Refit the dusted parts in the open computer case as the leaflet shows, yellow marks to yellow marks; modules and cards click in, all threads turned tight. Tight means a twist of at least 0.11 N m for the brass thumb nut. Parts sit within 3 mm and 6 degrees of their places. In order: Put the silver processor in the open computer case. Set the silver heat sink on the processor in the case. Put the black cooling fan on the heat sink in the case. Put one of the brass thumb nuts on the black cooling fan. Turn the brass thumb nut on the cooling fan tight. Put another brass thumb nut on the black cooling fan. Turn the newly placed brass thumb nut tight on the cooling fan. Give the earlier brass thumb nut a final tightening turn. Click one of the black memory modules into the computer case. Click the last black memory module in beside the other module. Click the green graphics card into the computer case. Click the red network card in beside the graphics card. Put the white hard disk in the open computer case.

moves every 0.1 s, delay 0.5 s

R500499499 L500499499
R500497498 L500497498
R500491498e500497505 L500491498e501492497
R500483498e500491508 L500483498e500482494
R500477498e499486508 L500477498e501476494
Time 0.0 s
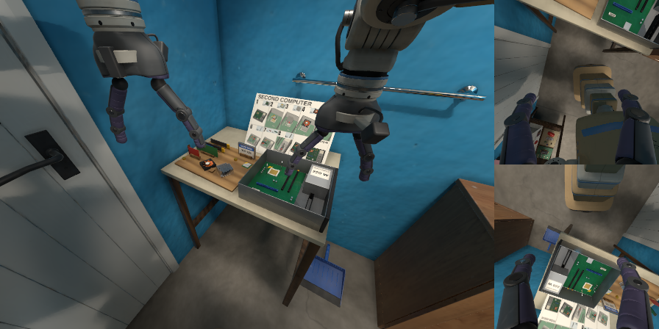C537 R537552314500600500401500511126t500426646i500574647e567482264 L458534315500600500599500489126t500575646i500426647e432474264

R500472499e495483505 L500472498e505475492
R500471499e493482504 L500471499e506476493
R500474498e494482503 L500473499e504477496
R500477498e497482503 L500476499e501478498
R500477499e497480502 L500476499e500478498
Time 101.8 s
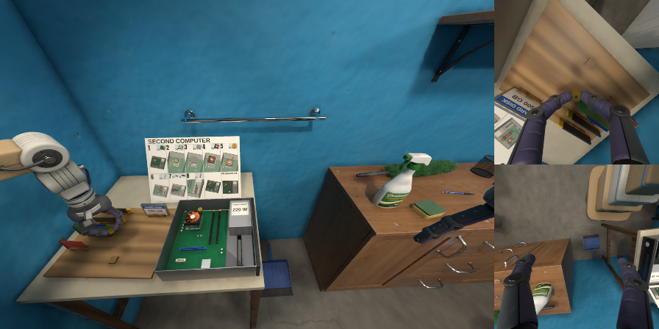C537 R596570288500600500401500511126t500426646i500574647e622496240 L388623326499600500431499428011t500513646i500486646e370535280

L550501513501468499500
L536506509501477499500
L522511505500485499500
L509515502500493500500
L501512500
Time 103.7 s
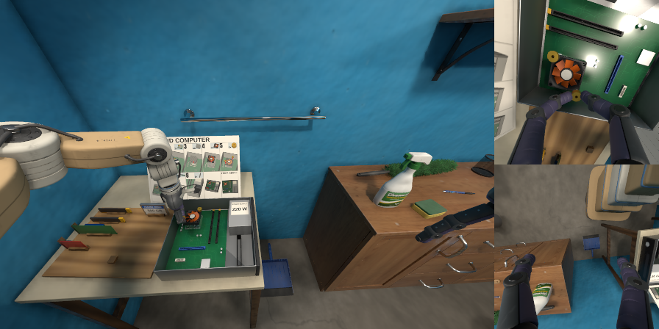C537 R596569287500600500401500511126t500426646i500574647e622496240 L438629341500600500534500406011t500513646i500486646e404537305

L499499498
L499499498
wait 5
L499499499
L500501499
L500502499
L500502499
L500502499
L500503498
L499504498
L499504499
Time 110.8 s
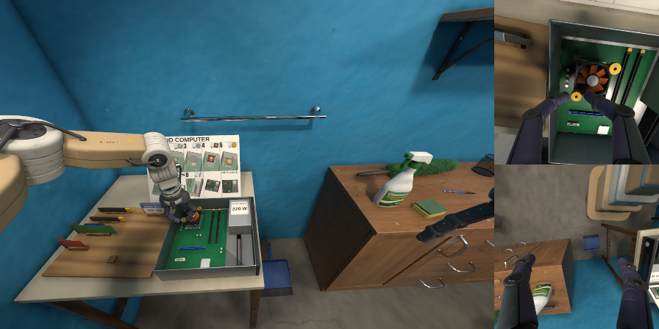C537 R596569287500600500401500511126t500426646i500574647e621495240 L438631341500600500595500531022t500520646i500481647e405536306

L500498498500441500500e502501501
L499498498499442500500e503501502
L499498499500441500500e503499502
L500499499500441500500e503500501
L500499499500441500500e503500501
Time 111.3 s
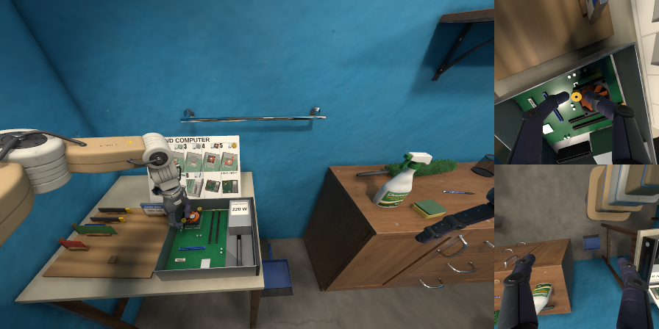C537 R596570287500600500401500511126t500426646i500574647e622496240 L438632341500600500521500598022t500520646i500481647e404540305

L500499499500442500500e504500502
L499499498500442500500
L499499498500441500500e501501499
L499499499500442499500
L500498500500442499500e502498501
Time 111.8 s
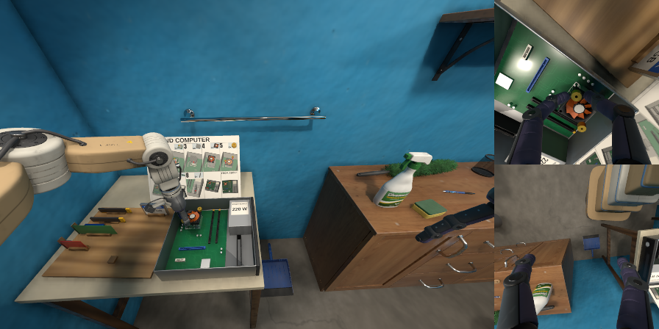C537 R596569287500600500401500511126t500426646i500574647e622496240 L438632341500600500426500567022t500520646i500481647e404540305

L499499499500441500500e503498501
L500498499500441500500e503499502
L500499498500442500500e502501500
L499499499500442500500e503500502
L499499499500443500500
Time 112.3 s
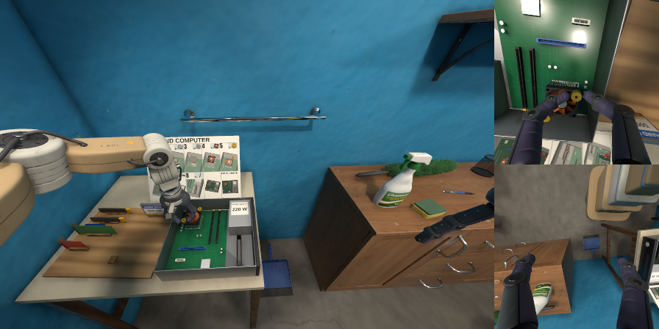C537 R596570287500600500401500511126t500426646i500574647e622496240 L438632341500600500405500469022t500520646i500481647e404541305

L500498499500445500500
L500499498500453500500
L499499499500465500500e500514500
L499499499500481500500
hold
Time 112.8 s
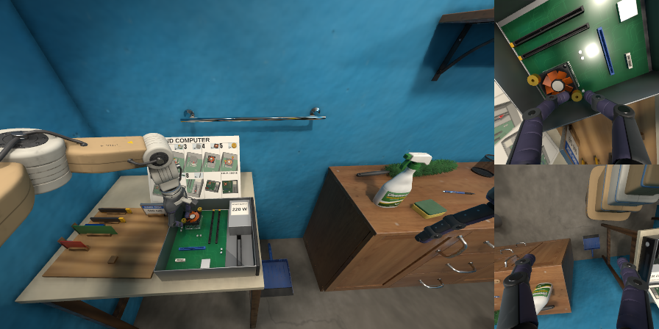C537 R596570288500600500401500511126t500426646i500574647e622496240 L438632341500600500480500402022t500520646i500481647e404540306

L499498499
hold
Lt500495500i500505500
L500499499501498500500e501509500
L500499499500496500500t500495500i500506500e501516498
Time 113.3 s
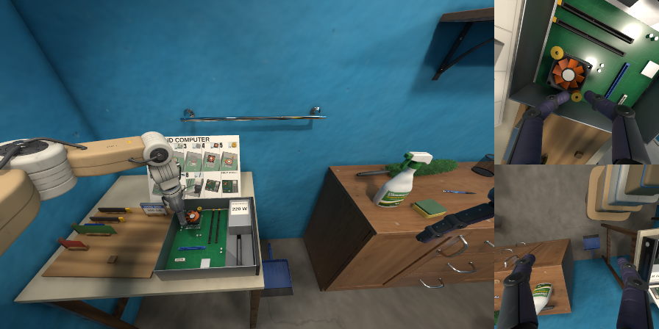C537 R596569287500600500401500511126t500426646i500574647e621495240 L438632341500600499550500413022t500520646i500481647e403545305

Lt500495500i500506500e501513499
Lt500499500i500501500
L499499498500502500500t500496498i500507497
L499499498500506500500t500492496i500512494
L499499499500515500500t500489495i500516493e502491501
L500499499501525500500t500490496i500515494e503484503
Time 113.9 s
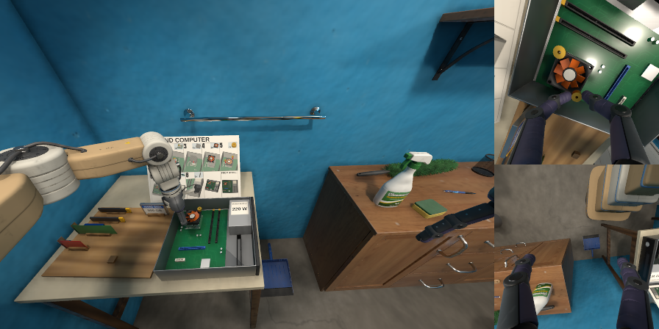C537 R596569288500600500401500511126t500426646i500574647e621496240 L438632341500600500553500415014t500516646i500485647e403548305

L500498499501539500500e505479504
L500498499500551500500e507479503
L499498499500557500500e506481502
L499498499500558499500
L499498499500559500500
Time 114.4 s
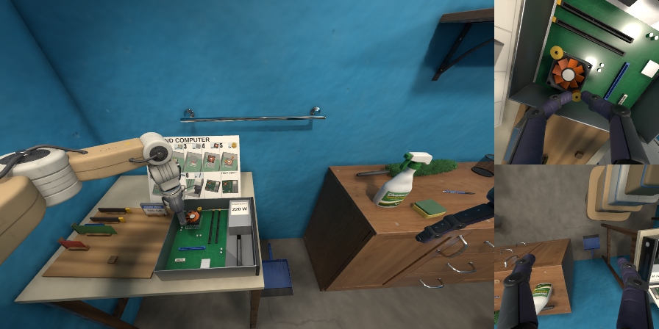C537 R596569287500600500401500511126t500426646i500574647e622496240 L438632340500600499544500410011t500514646i500487646e403548305

L499498499500558500500
L500498499500557500500
L500499499500558500500
L500498499500559500500
L499498499500559500500
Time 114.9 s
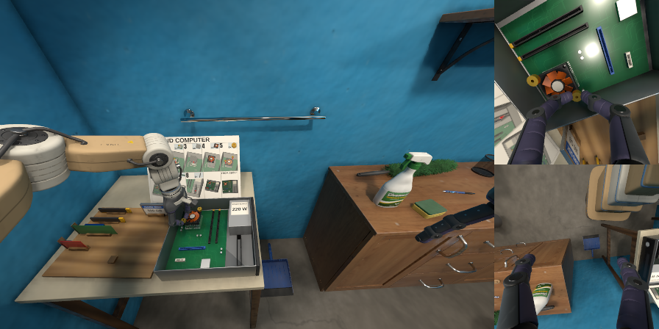C537 R596569287500600500401500511126t500426646i500574647e622496240 L438632341500600500459500409011t500514646i500487646e404538306

L499498499500559500500
L500499499501559500500e501499500
L500498499501558500500e499502500
L500498499500558500500
L500499499500558500500e502500501
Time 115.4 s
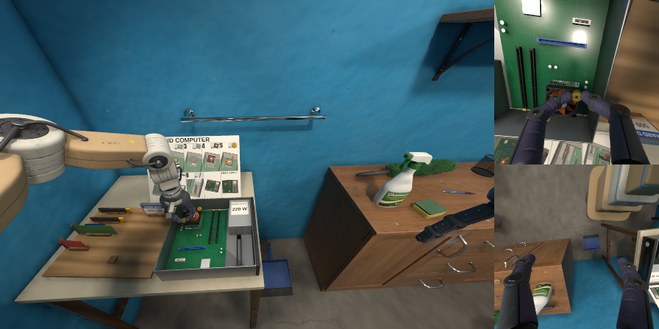C537 R596569288500600500401500511126t500426646i500574647e622496240 L438632341500600500401500489011t500514646i500487647e406534306

L500498499500559500500e500504501
L500498499500558500500
L500499499500558500500e502499501
L500498499501558500500e500501500
L500498499501558500500
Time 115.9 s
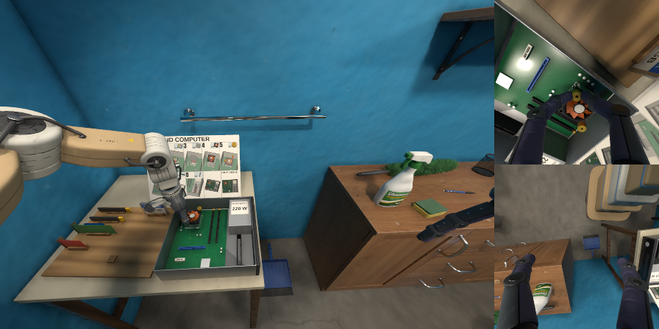C537 R596569287500600500401500511126t500426646i500574647e622495240 L438631340500600500441500581011t500514646i500487647e407532306

L500498499500559500500e501502501
L500498499500558500500
L500499499500559500500e500501501
L500498498501559500500e500502500
L500498498500559500500
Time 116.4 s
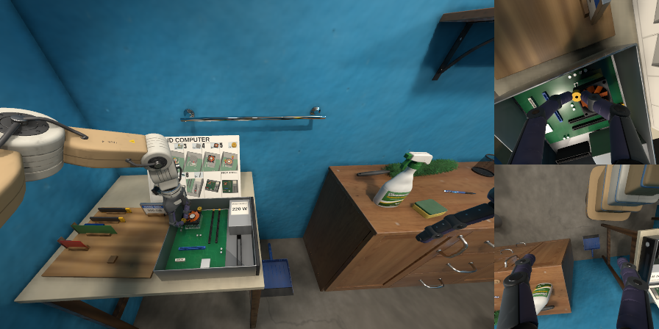C537 R596569287500600500401500511126t500426646i500574647e621495240 L438632341500600500540500592011t500514646i500487647e406532306

L499498499500558500500
L500498499500558500500
L500498499501557500500
L499498499500547500500
L499498499500535500500
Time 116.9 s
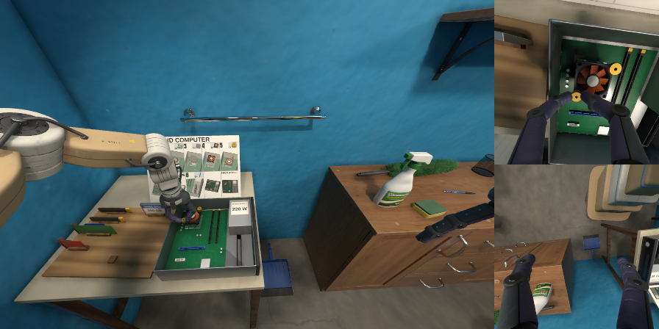C537 R596569287500600500401500511126t500426646i500574647e621495240 L438632340500600500599500510011t500514646i500486647e406532306

L499498499500519500500
hold
L499498499500501500500
hold
Lt500493497i500511495
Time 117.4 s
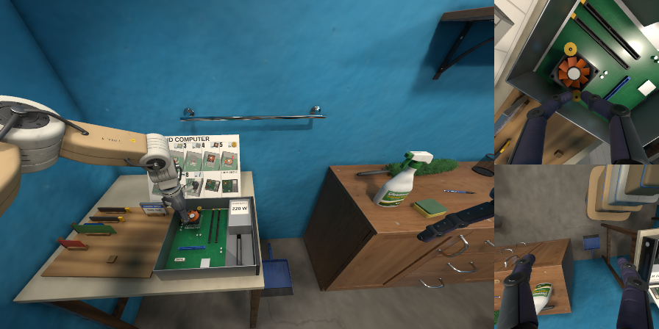C537 R596568287500600500401500511126t500426646i500574647e621495239 L438631341500600500564500423011t500514646i500487647e409528306

L500498499500502500500t500498499i500504499e503497500
L500498499500504500500t500501500i500499500e505494500
L500498498500501500500t500503500i500497500e504495500
L499499498500496500500t500504500i500495500
L499499499500485500500
L499499499500474500500e495511501
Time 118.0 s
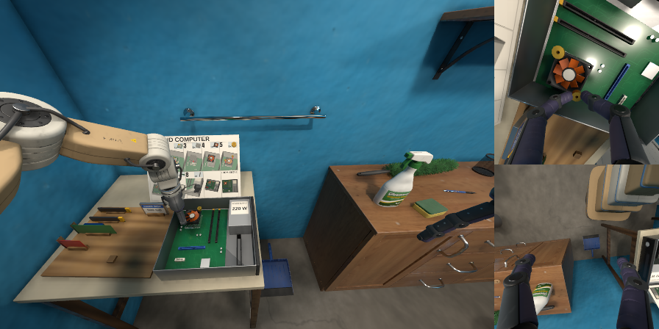C537 R596568287500600500401500511126t500426646i500574647e621495239 L438631341500600500550500413011t500514646i500487647e410527306

L500499499500460499500
L499499499500449500500e491520501
L499499499500443500500
L499499498500441500500
L500499499500442500500
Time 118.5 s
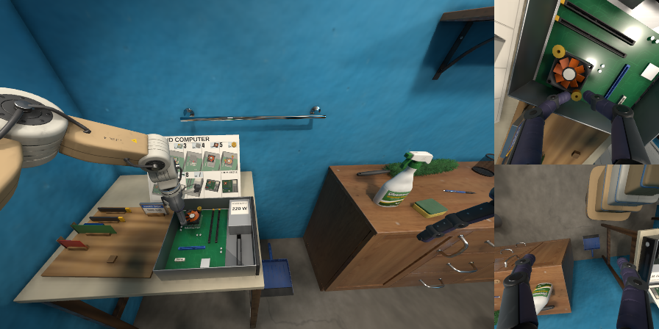C537 R596569287500600500401500511126t500426646i500574647e621495240 L438631341500600500555500417020t500519646i500482647e411526306

L500499499500441500500
L499499499500442500500
L499499498500441500500e499507499
L500499499500441500500
L500499499500442500500
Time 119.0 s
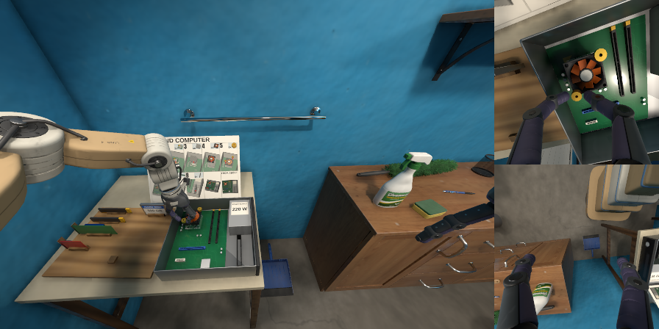C537 R596569288500600500401500511126t500426646i500574647e622496240 L438632341500600500599500489022t500519646i500481647e406535306

L500498499500442500500e502503501
L499499498500441500500
L500498499500442500500e503500501
L499499499499441500500e505497501
L500499499500441500500
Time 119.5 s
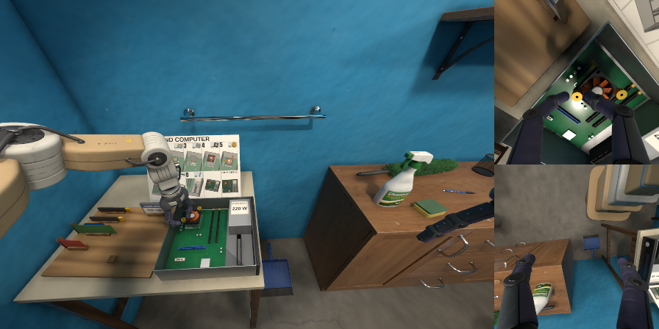C537 R596568287500600500401500511126t500426646i500574647e621495239 L438631340500600500558500581022t500519646i500481647e404538305

L499499499500441500500e502502502
L499499498500442500500e502501501
L500498499500442499500e502498502
L500499499500442499500e502498502
L499499499500441500500
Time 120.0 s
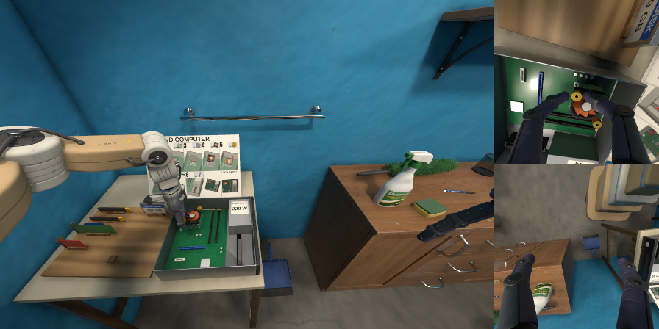C537 R596568287500600500401500511126t500426646i500574647e621495239 L438631341500600500460500592022t500519646i500481647e404539305

L499499499500442500500e502501502
L499499498500442500500
L500498498500442500500e502501500
L499498499500442500500e503499501
L500498499500442499500e502497501
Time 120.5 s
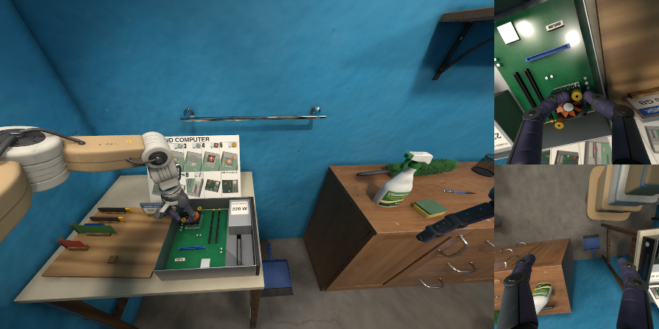C537 R596569288500600500401500511126t500426646i500574647e621495240 L438632341500600500401500510022t500519646i500481647e404539305

L500499499500442499500
L499499499500442500500e501507501
L499499499500444500500
L499499498500453500500
L500499499500466500500e500515499
